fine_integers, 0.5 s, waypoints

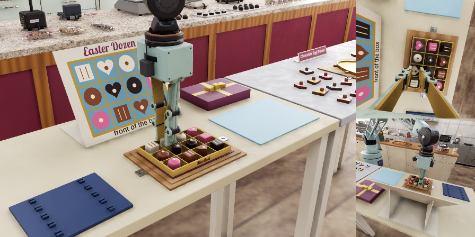R 947 -455 52, 0 0 -100, 1 100 0, 26. Base. Camera 1464 247 503, -56 -71 -42, -78 62 0
94653,-45453,5197,97,31412,35,2644,0,0,0

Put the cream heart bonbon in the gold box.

94658,-45424,5690,95,31406,28,2950,15,8,1
